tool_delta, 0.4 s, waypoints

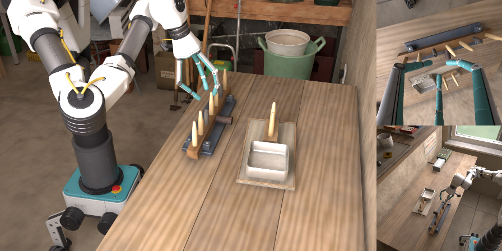R 34 571 1005, 33 94 3, 84 -31 45, 43, tips 0 -28 200, 24 14 200, -24 14 200. Base. Camera 735, -2 57 82, 100 4 0

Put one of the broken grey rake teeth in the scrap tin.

R507485541500500500478t500513498i487492497m513492497 B500500500
